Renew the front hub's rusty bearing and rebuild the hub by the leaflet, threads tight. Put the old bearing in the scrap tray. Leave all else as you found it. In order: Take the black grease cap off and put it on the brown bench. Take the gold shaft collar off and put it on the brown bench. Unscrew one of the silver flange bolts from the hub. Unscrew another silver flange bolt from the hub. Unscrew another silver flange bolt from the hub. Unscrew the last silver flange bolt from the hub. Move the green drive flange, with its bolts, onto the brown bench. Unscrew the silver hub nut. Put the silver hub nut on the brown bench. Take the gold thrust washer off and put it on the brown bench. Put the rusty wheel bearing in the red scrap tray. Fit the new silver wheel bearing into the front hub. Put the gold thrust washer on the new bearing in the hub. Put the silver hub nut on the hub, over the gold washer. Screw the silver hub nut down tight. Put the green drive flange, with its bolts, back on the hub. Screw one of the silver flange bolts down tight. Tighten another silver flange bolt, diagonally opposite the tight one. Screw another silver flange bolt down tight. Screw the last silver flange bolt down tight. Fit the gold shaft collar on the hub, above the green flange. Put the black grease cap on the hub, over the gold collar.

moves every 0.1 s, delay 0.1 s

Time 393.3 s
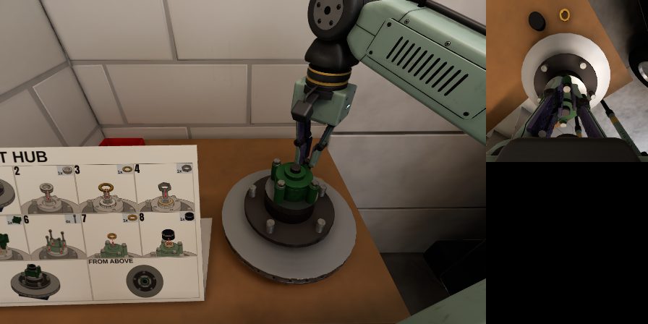C540 R533571339500600500577500436012e580541268

R500500500500544500500e497493495
R500500500500536500500
hold
hold
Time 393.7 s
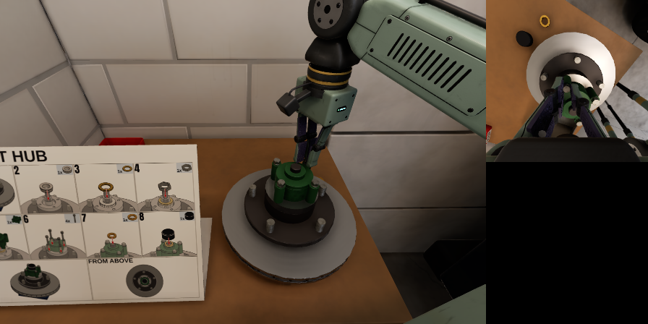C540 R533571339500600500544500410012e579538266

hold
R500500501500524500500e502504503
R500500501500543500510e503508505
R500500501500534500507e503508505
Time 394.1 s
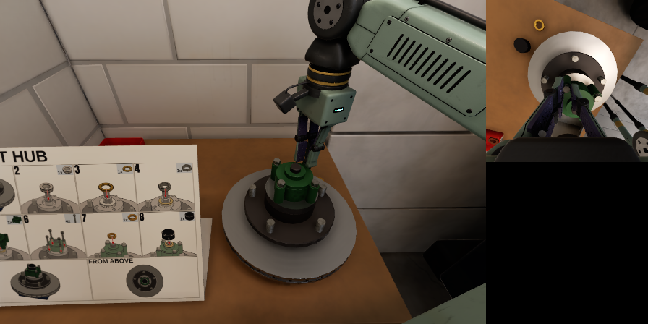C540 R533571339500600500523500403012e579539267

R499500500500514500500
hold
hold
hold
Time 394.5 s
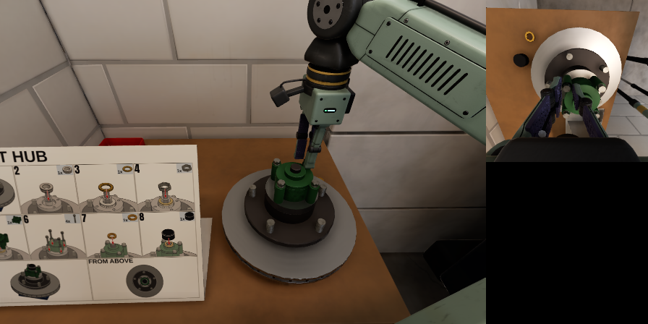C540 R533571339500600500502500400019e579540268

R501488501500499500500
R503477504500498500523
R508477511500494500500
R514486519500490500500
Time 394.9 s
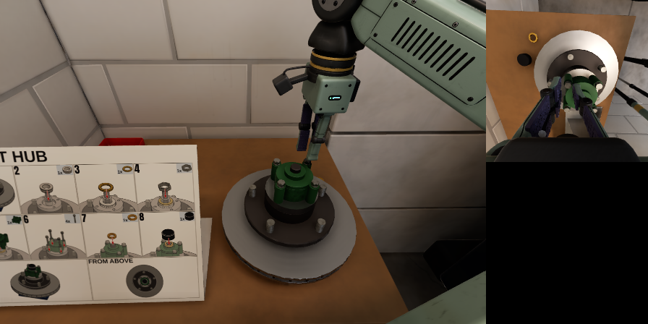C540 R534565340500600500505500400022e578539269

R520495528500486500500
R524501532500482500500
R524506532500481499500e497510521
R522509530501480499500e497510519
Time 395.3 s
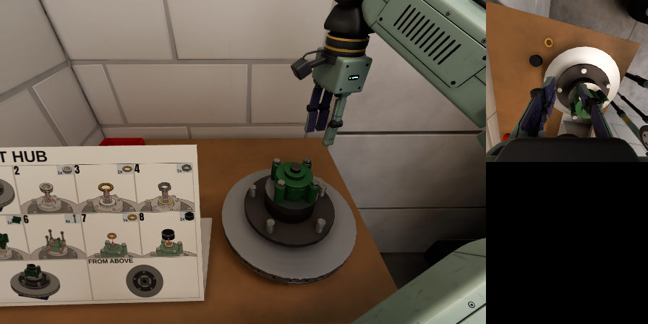C540 R543563351499600499526499403042e577541277

R520513527501480499500e497507514
R518516524501481500500e497502508
R517519522501481500500e498503507
R515522520501480499500
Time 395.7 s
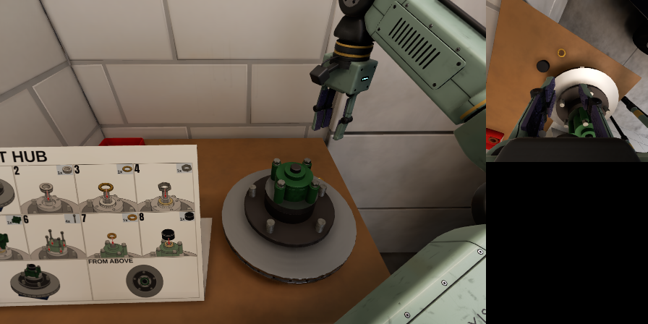C540 R551568362499600499552500414042e575544283

R512527517501480499500
R510530515501481499500e504517507
R508533511500481500500e504510500
R506536509500481500500e504508498
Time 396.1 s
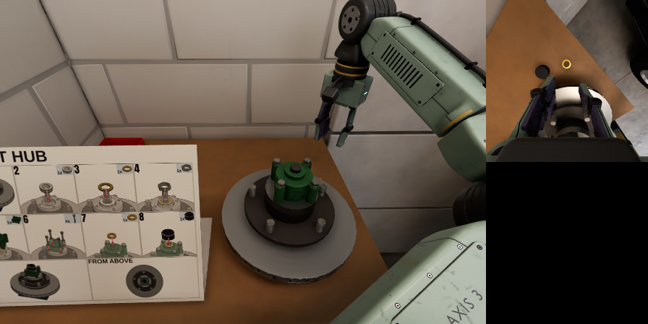C540 R556580369500600500574500432042e576550287

R504540505501481500500e508517497
R503543503501481500500e510523496
R502546501501481500500e510525497
R500546500500481500500e508525498
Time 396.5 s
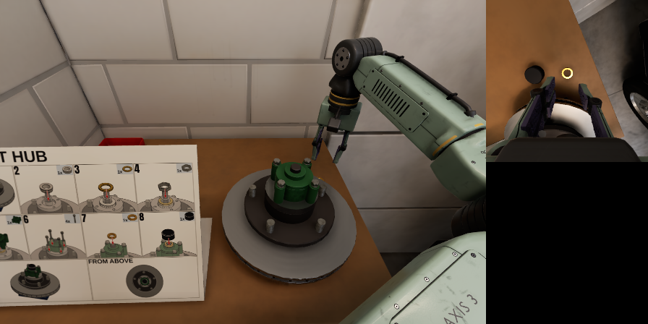C540 R557597371500600500590500456042e579556286

R499540500500484500500e506522498
R500531500500488500500
R500517500500493500500
hold
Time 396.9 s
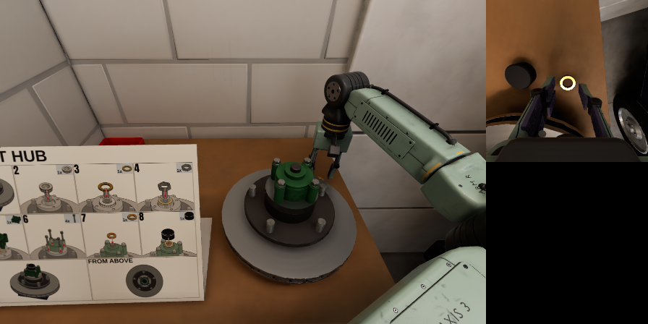C540 R557612371500600500597500476042e581565286

hold
hold
hold
R501509500
R501517500500500500475
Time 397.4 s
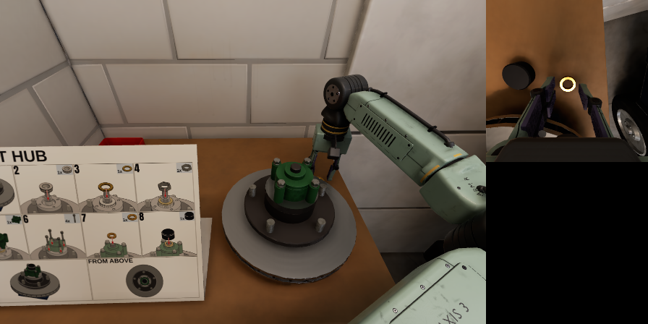C540 R557613371500600500597500477042e582566286

R501514500
R500505500
hold
hold
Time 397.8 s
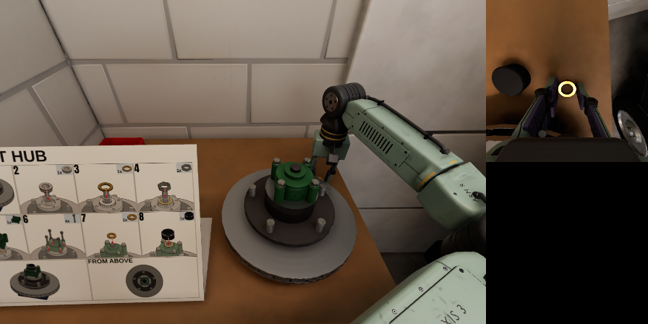C540 R558618371500600500597500477031e582569285

hold
hold
hold
hold
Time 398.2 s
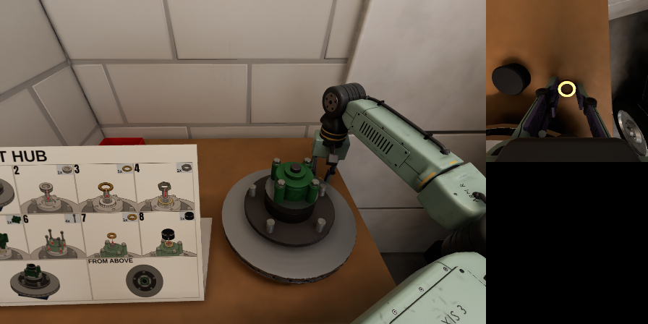C540 R558618371500600500597500477030e582569285

hold
R500484501500499500500
R500467501500496500500e496482502
R499452500500492500500e494474502
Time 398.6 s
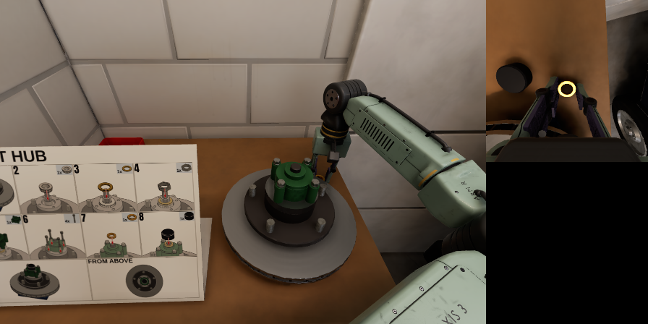C540 R557613372500600500598500478030e582568285

R499447498500489500500e492470502
R497443496500486500500e490462498
R494443493500484500500e489462497
R490444488500483500500e490468495
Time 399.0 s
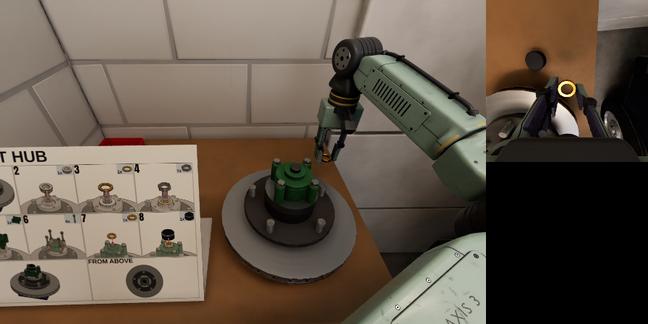C540 R557591370500600500600500495030e579556286

R486449482500483500500e493476494
R482454476500482500500e496481490
R477459470499481500500e497483488
R472467464499481500500e500487485
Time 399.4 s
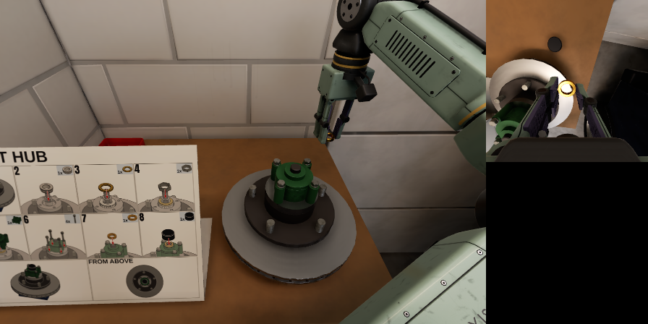C540 R550570362500600501598500521030e576544283

R469475461499482500500e502491484
R467483457499483500500e504495483
R466489456499484501500e505498484
R466496458499485501500e505500486
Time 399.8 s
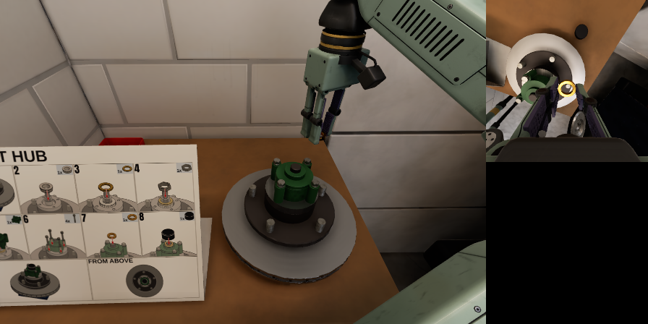C540 R537560345501600501589499545030e576539276

R470502462499488501500e505502489
R480511474499492501500e506507493
R489517485499496501500e506509496
R495513494
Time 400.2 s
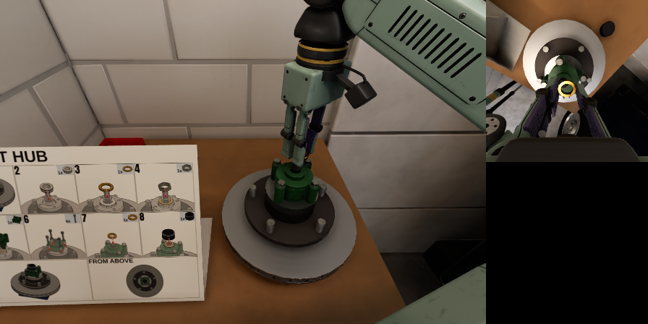C540 R526562332500600501581499559030e579540270

hold
R499501500
R500501500500500500500
hold
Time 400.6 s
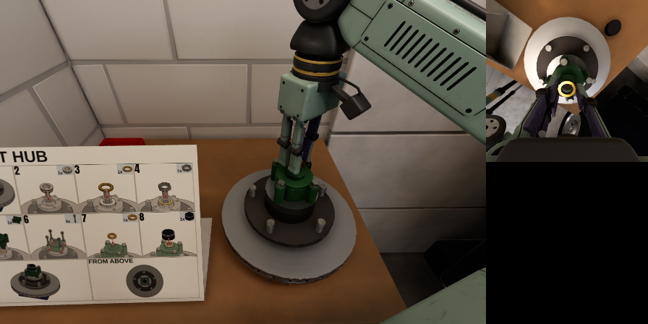C540 R525565331500600500581500559030e580542270

hold
hold
R500502500500493500500
R500504500500486500500e501502500
R501505501500483500500e500497495
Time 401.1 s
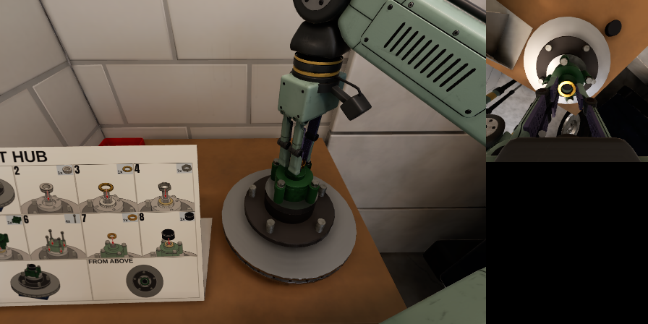C540 R525565331500600500578500562030e580543270

R500504500500483500500e500499498
R500503500500484500500e502506503
R500503500500484500500e501502500
R500504500500483500500e500497496
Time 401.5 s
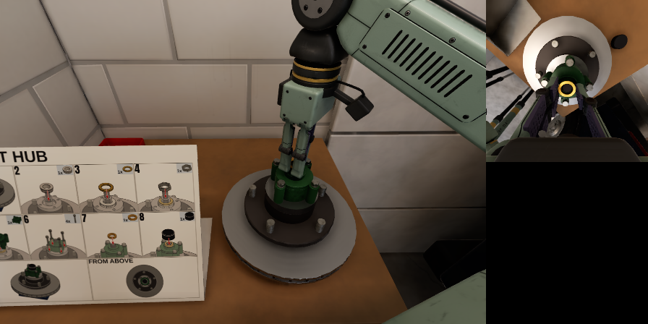C540 R526567331500600500561500579030e580544270

R500504500500483500500e500500498
R500503500500483500500e501505503
R500501500500485500500e501502501
R500500500500491500500
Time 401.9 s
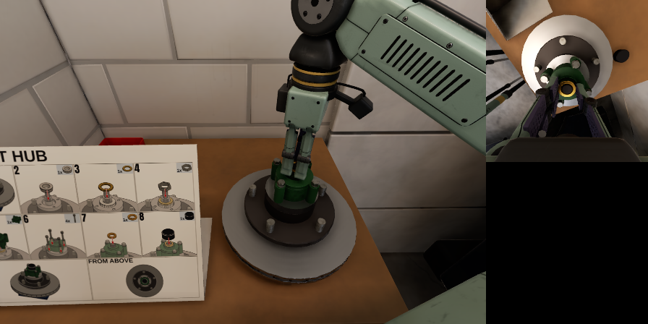C540 R526568331500600500540500592030e581544270

hold
hold
hold
R500500500500500500510
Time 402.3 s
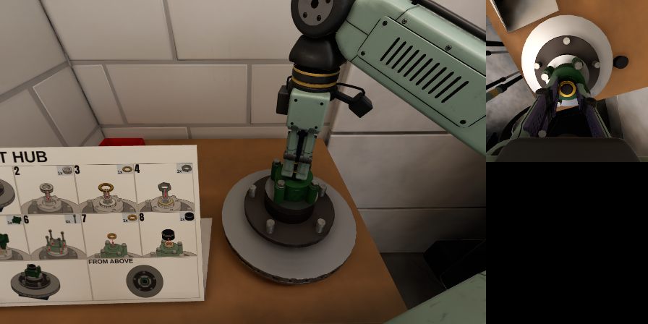C540 R526568331500600500532500595030e581544270

R500500500500499500507
hold
hold
R500498500
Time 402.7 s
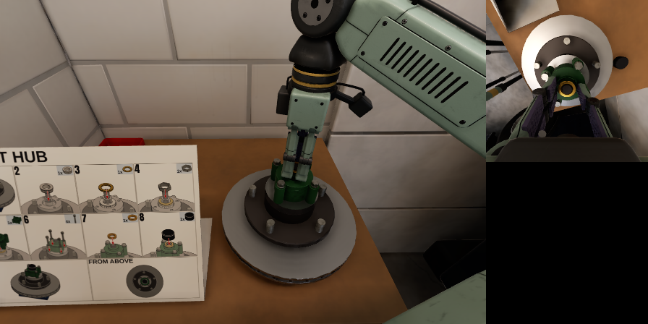C540 R526568331500600500531500595037e581544270

R500494500
R500493500500500500485
R499496500
hold
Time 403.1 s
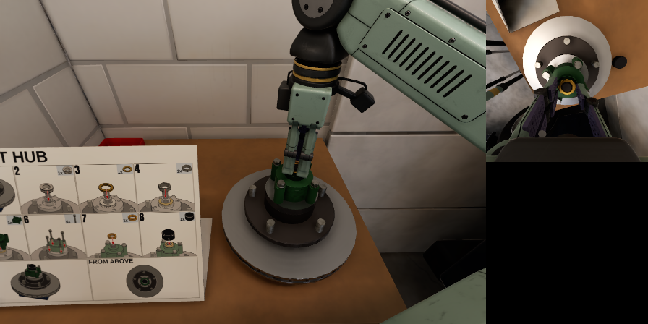C540 R526566331500600500531500595031e580543270

R500500500
hold
hold
R500502500
R500505500
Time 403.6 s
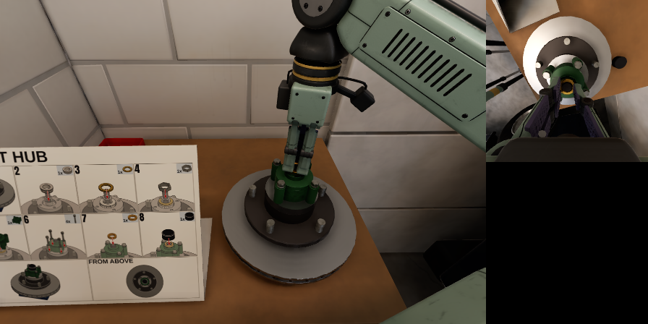C540 R525566331500600500531500595022e580543270

R500508500e501501497
R500509500
R500511500
R500512500
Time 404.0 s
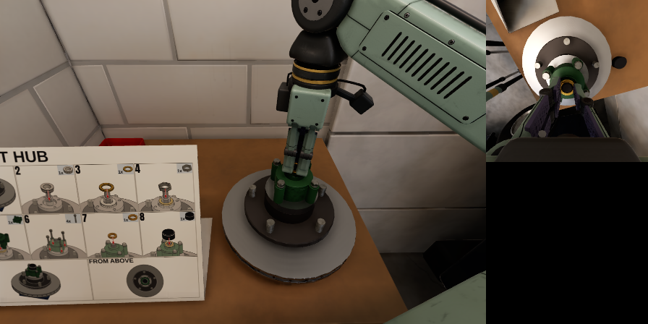C540 R525567331500600501531500595022e580543270

hold
hold
R500505501
R500499501499500500515
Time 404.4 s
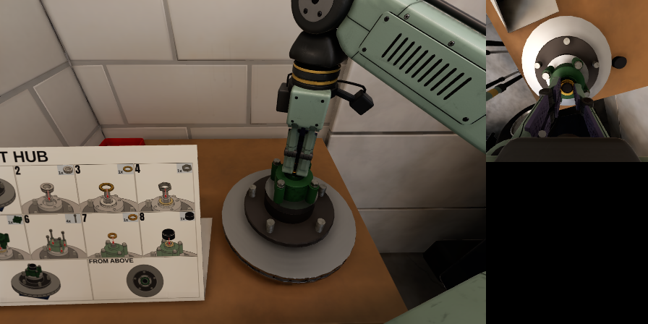C540 R525567331500600501531499595022e580543270

R500497500
hold
hold
R500501500
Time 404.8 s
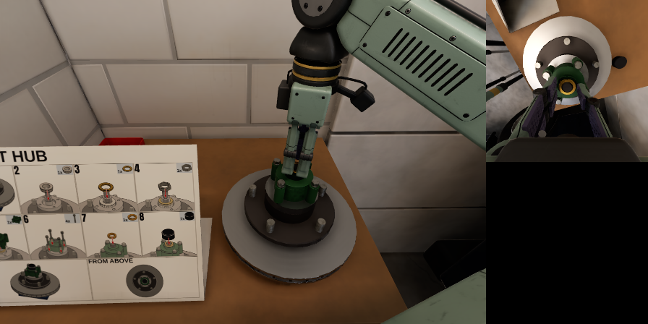C540 R525566331500600500531500595038e580543270

R500505500
R500509500
R500507500
R500503500
